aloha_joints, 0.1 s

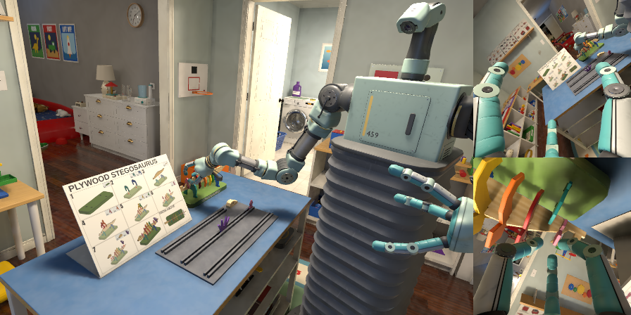R joints 0 22 39 96 10 -85 -24, 323 -713 139, 16 -75 -64, 98 22 -1, 27, tips 0 -25 147, 17 10 146, -17 10 146. L joints 71 69 -90 111 -14 46 142, 437 148 415, 12 -99 -7, -98 -11 -16, 142, tips 0 82 147, 71 -41 147, -71 -41 147. Torso joints 487. Base. Camera 989 287 652, -65 -69 -32, -74 67 7
[1.242, 1.204, -1.569, 1.942, -0.253, 0.805, 2.475, 1.00, 0.000, 0.082, 0.147, 0.071, -0.041, 0.147, -0.071, -0.041, 0.147, 0.004, 0.390, 0.681, 1.672, 0.166, -1.480, -0.410, 0.19, 0.000, -0.025, 0.147, 0.017, 0.010, 0.146, -0.017, 0.010, 0.146, 0.487, 0.000, 0.000, 0.000]

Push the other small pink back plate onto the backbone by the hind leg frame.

[1.242, 1.203, -1.569, 1.941, -0.253, 0.806, 2.475, 1.00, 0.000, 0.082, 0.147, 0.071, -0.041, 0.147, -0.071, -0.041, 0.147, 0.043, 0.292, 0.783, 1.850, 0.156, -1.715, -0.358, 0.17, 0.000, -0.020, 0.146, 0.016, 0.010, 0.147, -0.016, 0.011, 0.146, 0.487, 0.000, 0.000, 0.000]
